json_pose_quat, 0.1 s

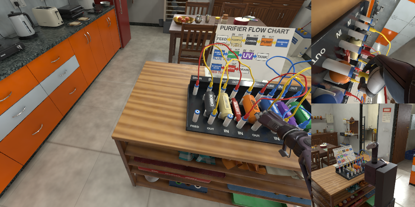R 624 -393 107, 89 -27 -36, 34 93 16, 2, tips 12 29 90, 16 49 92, 5 38 53, -9 36 47, -18 35 43. Base. Head 10 46. Camera 129 13 607, 69 12 -72, 18 -98 0
{"arm": {"position": [0.624, -0.393, 0.107], "rotation": [0.565, 0.190, 0.802, -0.034], "gripper": 0.002, "thumb": [0.012, 0.029, 0.090], "index": [0.016, 0.049, 0.092], "middle": [0.005, 0.038, 0.053], "ring": [-0.009, 0.036, 0.047], "little": [-0.018, 0.035, 0.043]}, "base": [0.000, 0.000, 0.000], "head": [0.179, 0.798]}

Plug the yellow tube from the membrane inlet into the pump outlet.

{"arm": {"position": [0.624, -0.393, 0.103], "rotation": [0.563, 0.188, 0.804, -0.035], "gripper": 0.000, "thumb": [0.018, 0.048, 0.078], "index": [0.019, 0.028, 0.077], "ring": [-0.009, 0.035, 0.047], "little": [-0.017, 0.035, 0.042]}}
